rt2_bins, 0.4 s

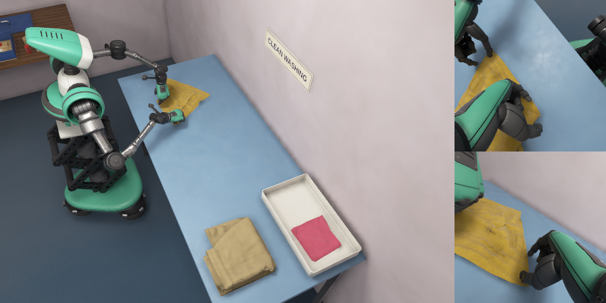R 536 -192 823, 27 26 -93, 94 15 31, 20, tips 15 22 125, 15 71 125, 6 43 74, -10 40 66, -22 39 59. L 472 10 851, -14 55 -83, 4 84 55, 32, tips 15 -14 124, 15 -80 126, 6 -43 75, -10 -40 66, -21 -39 60. Base. Camera 129 -1630 2320, 29 56 -77, 90 -43 2

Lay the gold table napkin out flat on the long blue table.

0 128 128 128 128 128 128 196 128 128 128 128 128 128 128 128 128 128 128 128 128 128 128 128 133 121 128 129 118 170 128 128 128 128 128 128 128 128 128 128 128 128 128 128 128 128 128 128
